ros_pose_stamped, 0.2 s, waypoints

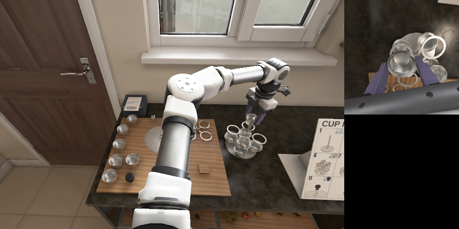R 652 -489 144, 1 0 -100, -100 -3 -1, 53. Base. Head -15 43. Camera 250 -22 635, 71 -19 -68, -26 -97 0
pose: {position: {x: 0.6519, y: -0.4891, z: 0.1441}, orientation: {x: -0.717, y: 0.697, z: -0.004, w: 0.003}}
gripper: {position: 0.0527}
base: {forward: 0.0000, left: 0.0000, turn_left: 0.000}
head: {pan: -0.263, tilt: 0.749}

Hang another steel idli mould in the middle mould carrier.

pose: {position: {x: 0.6511, y: -0.4897, z: 0.1382}, orientation: {x: -0.717, y: 0.697, z: -0.005, w: 0.002}}
gripper: {position: 0.0436}
base: {forward: -0.0001, left: -0.0001, turn_left: 0.000}
